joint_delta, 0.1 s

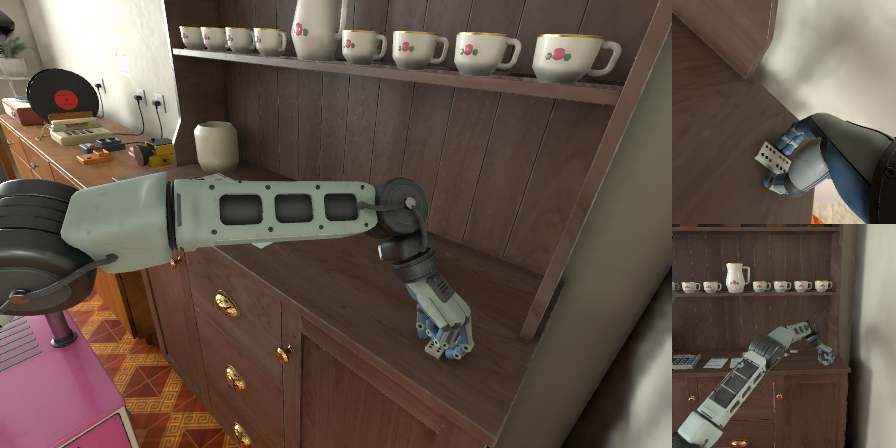R joints -43 52 26 46 -55 69 69, 852 581 16, 1 0 -100, 100 0 1, 33, tips 13 16 104, 20 62 105, 6 62 105, -8 34 54, -18 32 49. Camera 965 177 402, -56 69 -46, 75 65 6

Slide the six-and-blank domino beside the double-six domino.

R498500500494501505496501t500500501i500501500m500501500r500500501l500500500
